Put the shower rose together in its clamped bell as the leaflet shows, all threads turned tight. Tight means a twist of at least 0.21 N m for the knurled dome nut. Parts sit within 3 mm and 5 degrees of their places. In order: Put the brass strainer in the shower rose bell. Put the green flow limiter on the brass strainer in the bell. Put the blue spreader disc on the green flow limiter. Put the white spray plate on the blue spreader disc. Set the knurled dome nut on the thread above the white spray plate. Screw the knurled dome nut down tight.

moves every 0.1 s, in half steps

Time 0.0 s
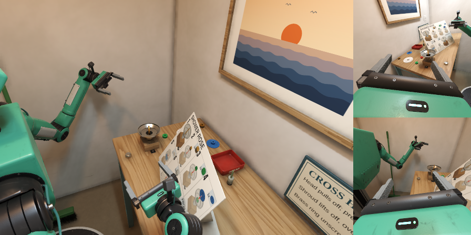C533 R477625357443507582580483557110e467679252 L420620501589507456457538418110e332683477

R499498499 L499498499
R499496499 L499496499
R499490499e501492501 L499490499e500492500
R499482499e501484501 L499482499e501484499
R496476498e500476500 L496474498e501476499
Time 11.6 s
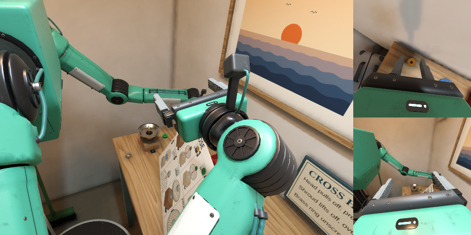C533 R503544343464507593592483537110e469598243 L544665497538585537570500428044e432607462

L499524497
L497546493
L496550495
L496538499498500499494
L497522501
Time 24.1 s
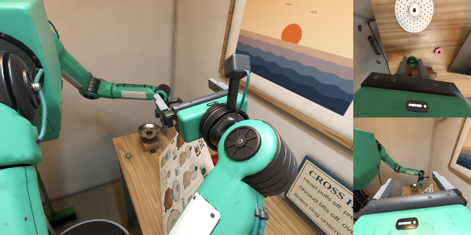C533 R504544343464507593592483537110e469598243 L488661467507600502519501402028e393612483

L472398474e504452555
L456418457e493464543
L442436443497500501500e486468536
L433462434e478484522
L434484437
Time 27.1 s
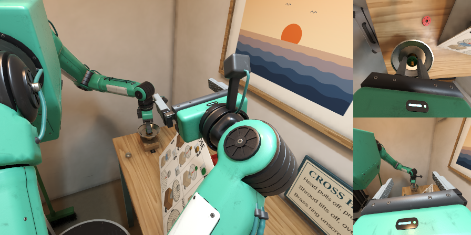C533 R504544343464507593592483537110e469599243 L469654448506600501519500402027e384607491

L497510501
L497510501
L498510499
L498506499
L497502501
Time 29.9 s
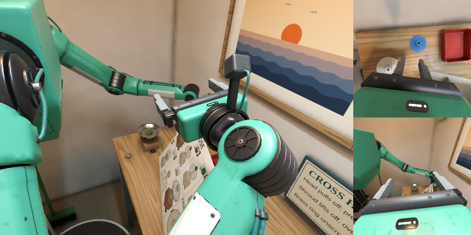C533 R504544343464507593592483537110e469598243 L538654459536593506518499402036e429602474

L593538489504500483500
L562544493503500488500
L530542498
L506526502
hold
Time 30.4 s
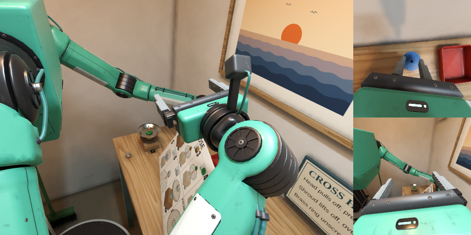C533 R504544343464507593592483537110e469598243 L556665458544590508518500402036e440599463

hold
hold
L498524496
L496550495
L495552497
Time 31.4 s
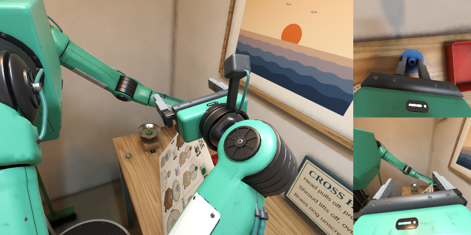C533 R504544343464507593592483537110e469598243 L556677457544589508518499402030e442601458

L498498499500500500484
hold
L496498499
hold
hold
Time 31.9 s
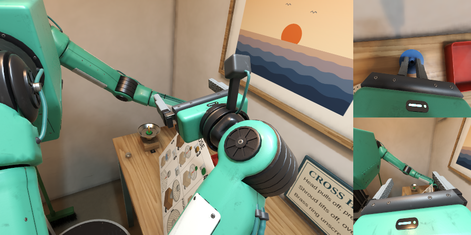C533 R504544343464507593592483537110e469598243 L556677457544589508518499402020e442601458

L497498501501500498490
hold
hold
L489472505
L481444511
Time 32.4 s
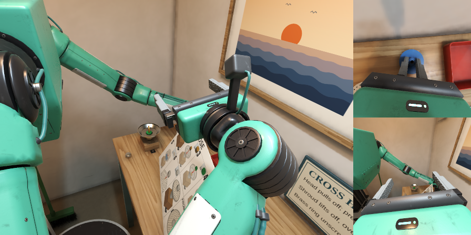C533 R504544343464507593592483537110e469598243 L555673457545589508518500402020e441601459

L459430523
L433430533
L414440539e422516568
L407448539499500502500e418514563
L402456529e417510558
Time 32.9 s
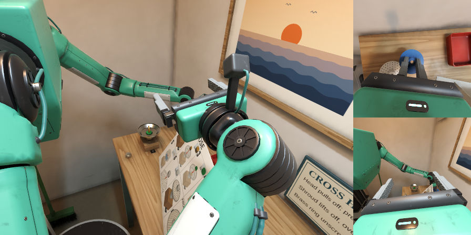C533 R503544343464507593592483537110e469599243 L536657466545589508518500402020e422604477

L400458513
L398460495
L396462480
L398466469
L397468463e426504518
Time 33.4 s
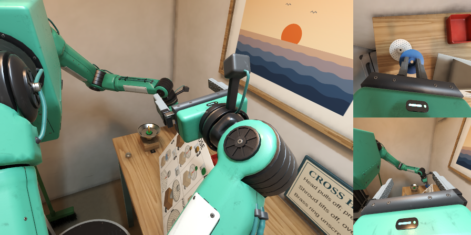C533 R503544343464507593592483537110e469599243 L509647462545589508518500402020e399605489

L398472462e428504515
L397474463e430500516
L397476463e431496514
L396478465
L401486466
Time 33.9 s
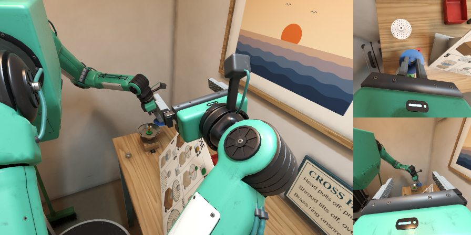C533 R504544343464507593592483537110e469598243 L484640453545589508518500402020e379604493

L408496468
L436508477
L464516489
L486514496
L496504499
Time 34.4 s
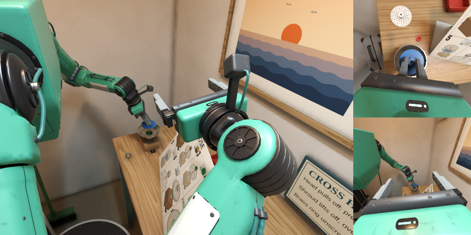C533 R503544343464507593592483537110e469598243 L470642448544589508518500402020e368603494

hold
hold
hold
L497502501
L497506501
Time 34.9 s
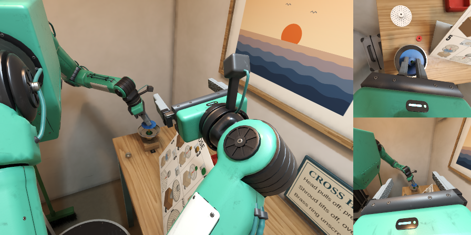C533 R503544343464507593592483537110e469598243 L470643448544589508518500402020e368603495

L498508499
L498510499
L498510499
L496510499
L496510499e496508492
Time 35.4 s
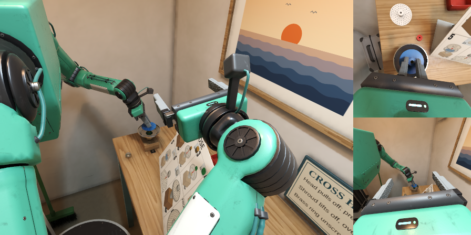C533 R504544343464507593592483537110e469598243 L470645448544589508518500402020e368603494

L498496499e503500499
hold
hold
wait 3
L497498501
L496496502
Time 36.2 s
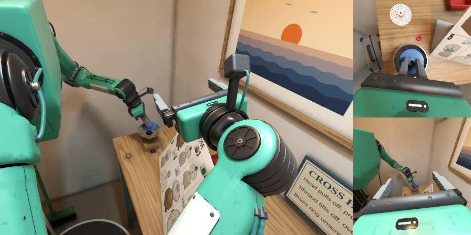C533 R504544343464507593592483537110e469598243 L470645448544589508518499402020e368603494

hold
L497504501
L497508501
L497510501
L497510501
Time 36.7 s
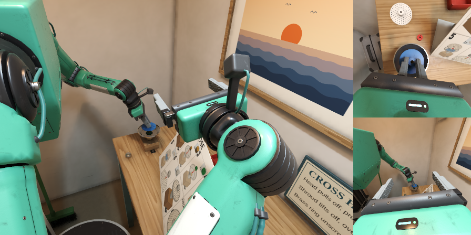C533 R504544343464507593592483537110e469598243 L470646448544589508518500402020e367603494

L498510499
L498510499
L499510502
L499510502
L497510501
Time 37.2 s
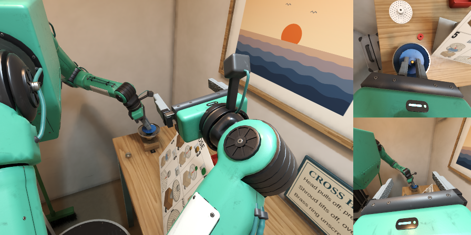C533 R504544343464507593592483537110e469598243 L470649449544589508518500402020e367604493

L498510499
L498510499
L498510499
L497510501
L497510501
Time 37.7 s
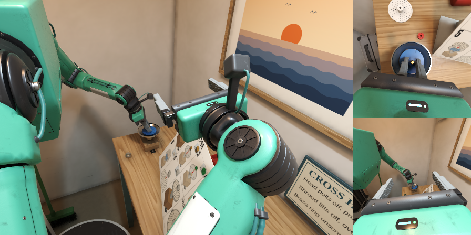C533 R504544343464507593592483537110e469598243 L470652448544589508518499402020e366604493

L497510501
L497510501
L497506501
hold
hold
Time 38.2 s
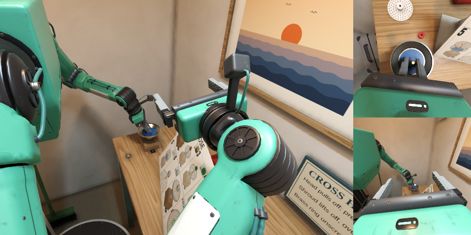C533 R504544343464507593592483537110e469598243 L470654448544589508518500402020e366605492

L497500501500500500510
hold
hold
L498500499
hold
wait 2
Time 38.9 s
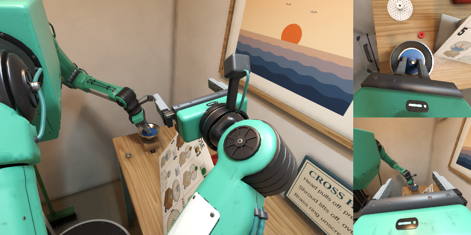C533 R504544343464507593592483537110e469598243 L470655448544589508518500402030e366605492

L506480506
L518464512500500500511
L545466527502498501500
L568482542501496503489e557504501
L581496551499496504500e564506497
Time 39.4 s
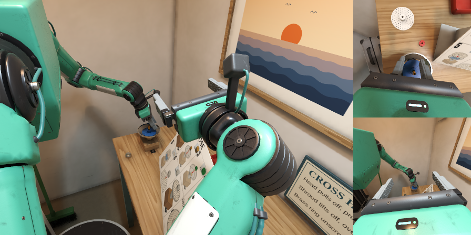C533 R503544343464507593592483537110e469598243 L479649454543590509520500402035e374604494

L586508552498498503506e568504495
L585516553498498503500e569502493
L584520555499496504500e572502490
L585522553499496504500e575500485
L584526551501496503500
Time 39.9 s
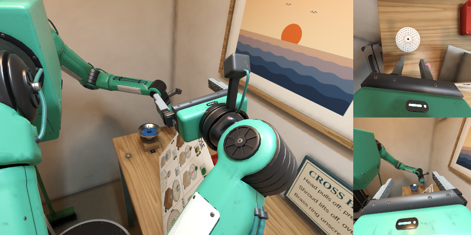C533 R504544343464507593592483537110e469598243 L503654468538592509522500402041e393605491

L578534549501496503500
L567542544499496502500
L548542532499498502500
L525536517
L507520507
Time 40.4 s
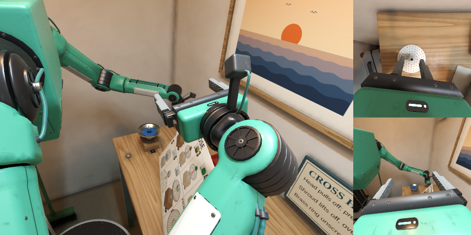C533 R504544343464507593592483537110e469598243 L519665478536593509524500403041e407604486

hold
L496500499
hold
hold
hold
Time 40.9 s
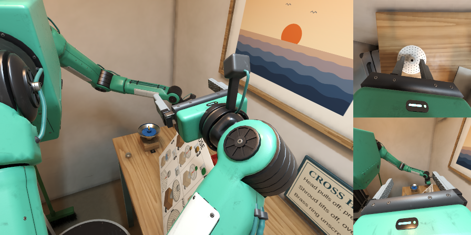C533 R504544343464507593592483537110e469598243 L519666478536593509524500403041e407604486

L497524498
L496548495
L495550497
L498536499501500498494
L497522501
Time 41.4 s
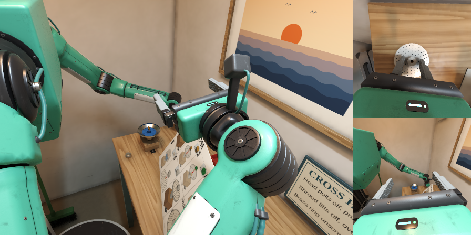C533 R504544343464507593592483537110e469598243 L519675477536593509525500403036e408607483

L497510501
hold
L497500501
L497500501500500500483
hold
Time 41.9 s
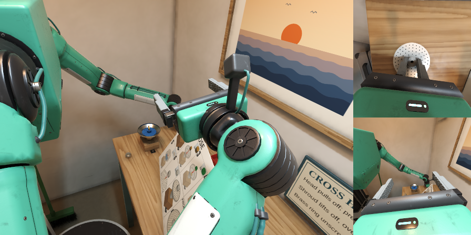C533 R504544343464507593592483537110e469598243 L519677477536593510525500403023e408607483

hold
hold
L498498499500500500493
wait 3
L496470499
L492438497e492492516
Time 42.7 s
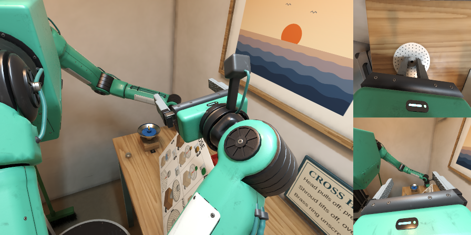C533 R504544343464507593592483537110e469598243 L519675477536593510524501403023e408607483

L483412493e482488524
L468402484
L450404474
L435414464
L422432458
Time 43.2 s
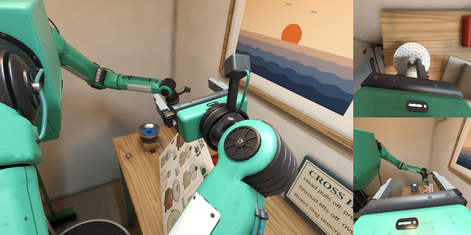C533 R504544343464507593592483537110e469599243 L509651472537593510525501403023e399603491

L412446452
L405460447e440502511
L402472445e438504507
L400478444e439502505
L402484445e440500504
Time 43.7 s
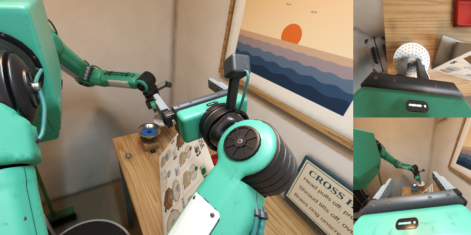C533 R503544343464507593592483537110e469599243 L485641458537593510525500403023e382603495

L405492447e442500500
L415500451e448502499
L441512466
L467518481
L486514493
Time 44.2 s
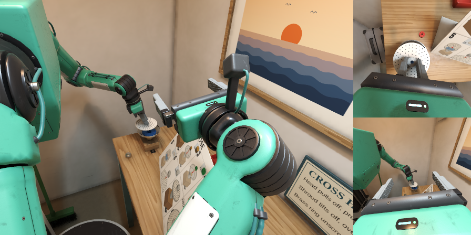C533 R503544343464507593591483537110e469598243 L467641448536593510525500403023e371603495

hold
hold
hold
L499498502
L503500502
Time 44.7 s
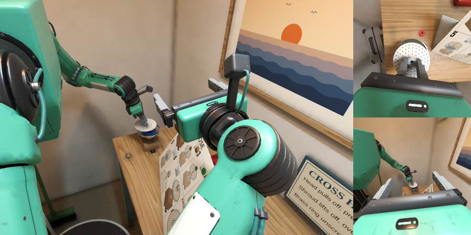C533 R503544343464507593592483537110e469598243 L466642448536593509525500403023e370603494

L508500503
L508500503
L508500503
L508500503
L508500503
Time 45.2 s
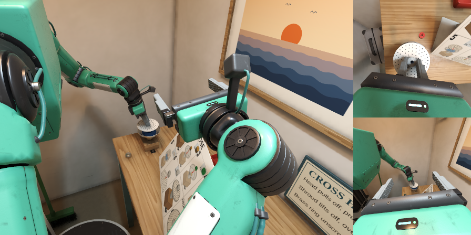C533 R504544343464507593592483537110e469598243 L469643448536593509525500403023e372603494

L508502503
L503506502
L498510499
L497510498
L498510499
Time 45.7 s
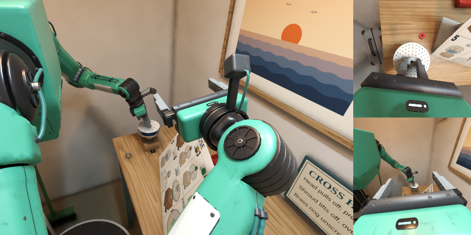C533 R504544343464507593592483537110e469598243 L470645448536593509525500403023e373604494

L497510501
L497510501
L497510501
L497510501
L498510499
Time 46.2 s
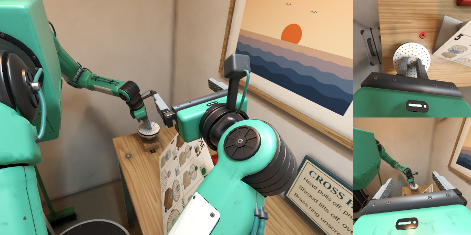C533 R504544343464507593592483537110e469598243 L470648449536593509525500403023e372604493

L498510499
L497510501
L497508501
hold
hold
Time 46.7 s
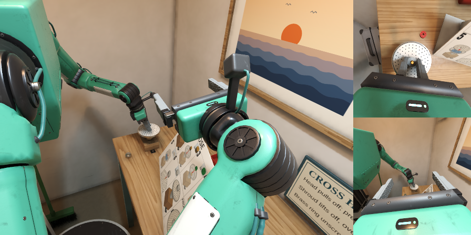C533 R504544343464507593592483537110e469598243 L470651448536593509525500403023e372605493

L497498501498500499510
hold
L497500501500500500500
hold
hold
hold
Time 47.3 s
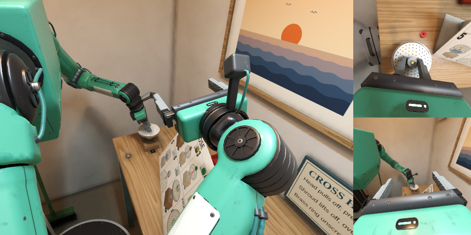C533 R504544343464507593592483537110e469598243 L470651448536593509525500403033e371605493

L496478499497492501500
L492458497495482504511e514508493
L485446490493474507500e522514485
L475442479492470509500
L463450466491466511500
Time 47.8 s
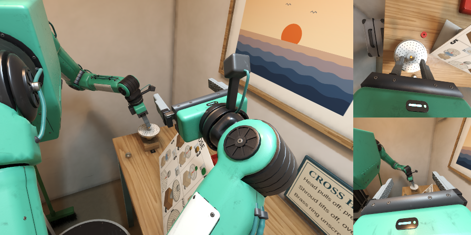C533 R504544343464507593592483537110e469598243 L467640446530595510541497409044e374607491

L452464456491466511500
L446482450491466511500
L444498451491466511500e493538452
L447518453492466509500
L452538456492466509500
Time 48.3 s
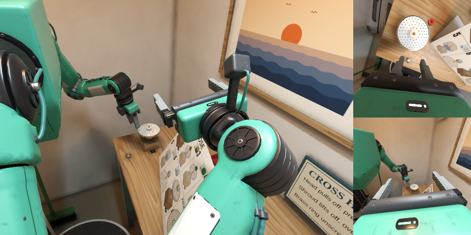C533 R504544343464507593592483537110e469598243 L454637434518598510568495427044e374616480

L463554466491466511500
L472566477491466511500
L481570485490466508500
L487572491490466508500e469518460
L492572494490468508500e474518459
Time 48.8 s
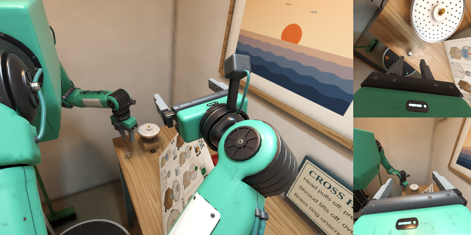C533 R504544343464507593592483537110e469598243 L447654427507600505588496453044e365622469

L493568496492470509500
L494552498493476507500
L496536499495482504500
L497518501
hold
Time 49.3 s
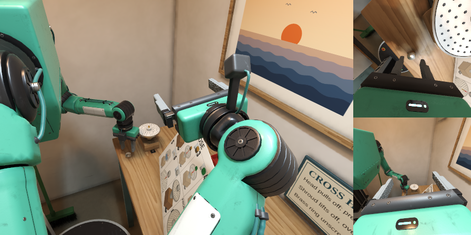C533 R504544343464507593592483537110e469598243 L447667427500600500596500471044e362624463

L497500501500500500500
hold
L497502501
L496520499
L494540498
L494546498
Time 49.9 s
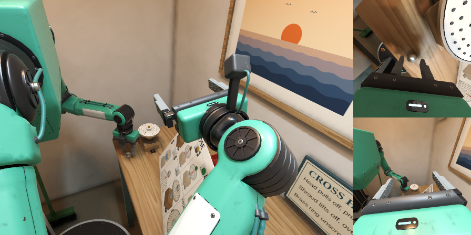C533 R504544343464507593592483537110e469598243 L446673426500600500596500471044e361624463

L496538499500500500495
L497524501
L499510502
hold
L497500501
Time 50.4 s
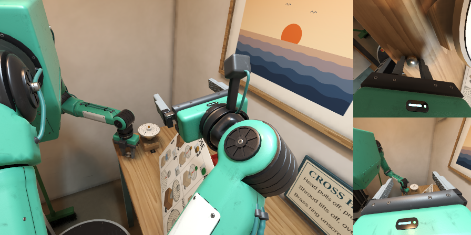C533 R504544343464507593592483537110e469598243 L446678426500600500596500471039e360624462

L497500501500500500483
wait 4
L497498501500500500490
hold
hold
L499484502498492499500
L499466502498482499500e495506485
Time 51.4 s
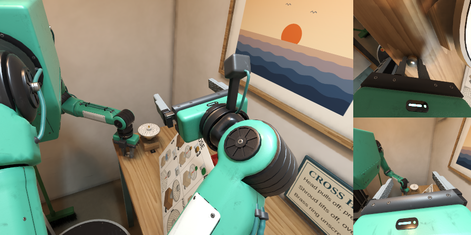C533 R504544343464507593592483537110e469598243 L446677426500600500596500473029e360624462

L499452502500474500500
L500442500500468500500
L501438503500464500500
L503438507500462500500
L508438510500464500500
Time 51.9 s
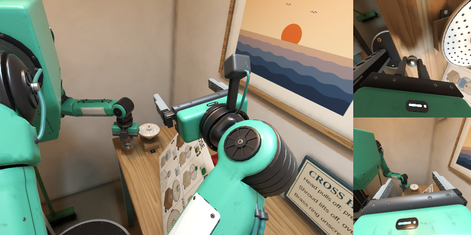C533 R504544343464507593592483537110e469598243 L447662427500600499600500503029e360627456

L511440512500464500500e524514470
L515442517500464500500e530514469
L520446520500464500500e540502505
L526452526500464500500e553482561
L530458534500464500500e557470588
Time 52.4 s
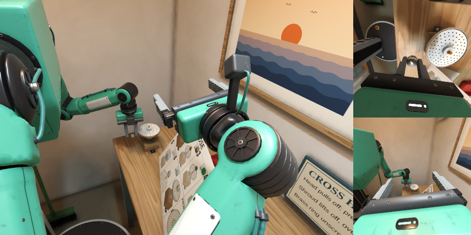C533 R504544342464507593592483537110e469598243 L452647432500600500593500536029e370627457

L536468540500464500500e553472573
L539478540500464500500e545478544
L541484539500464500500e540484526
L541488539498466499500e537488520
L540494538499468497500e533488522
